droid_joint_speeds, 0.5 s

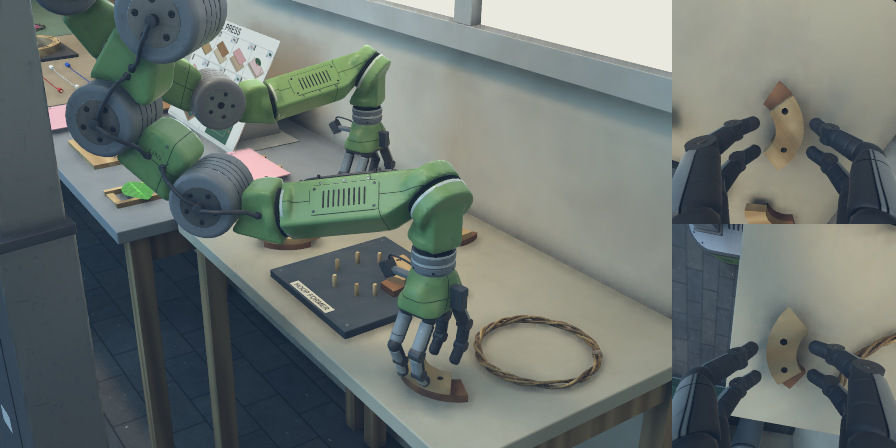R joints 50 -35 73 63 44 -126 -16, 301 -460 43, 0 0 -100, 98 19 0, 55, tips 19 -36 146, 18 36 146, -18 35 146, -18 -36 146. L joints -13 32 13 55 136 125 -15, 608 72 52, 0 0 -100, 96 27 0, 55, tips 18 36 147, 18 -35 147, -18 -35 147, -18 35 147. Torso joints 695. Base. Camera -390 -1194 721, 53 73 -42, 81 -59 -2

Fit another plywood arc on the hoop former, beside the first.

[0.00, 0.04, -0.11, -0.01, -0.08, 0.13, -0.07, 0.56, 0.000, 0.000, 0.000, 0.000, 0.000, 0.000, 0.000, 0.000, 0.000, 0.000, 0.000, 0.000, 0.00, 0.00, 0.00, 0.00, 0.00, 0.00, 0.00, 0.56, 0.000, 0.000, 0.000, 0.000, 0.000, 0.000, 0.000, 0.000, 0.000, 0.000, 0.000, 0.000, 0.000, 0.000, 0.000, 0.000]
